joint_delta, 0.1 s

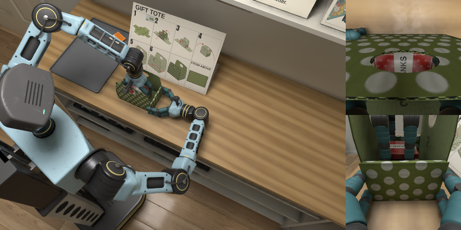R joints 36 32 -42 73 126 -82 -2, 463 -58 833, -25 95 -17, 97 26 0, 103, tips 19 -58 132, 19 61 131, -19 60 132, -19 -58 132. L joints 124 10 -126 98 -56 61 173, 433 20 874, -1 1 -100, -26 97 1, 84, tips 18 50 131, 19 -50 132, -19 -50 132, -19 50 132. Torso joints 603. Base. Camera 68 -490 1929, 32 27 -91, 66 -75 1

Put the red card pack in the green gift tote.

R499500500498500500498485t500533502i499452500m499463502r499536501 L497495489504495479503502t500502500i500498500m500498500r500502500 B500500500
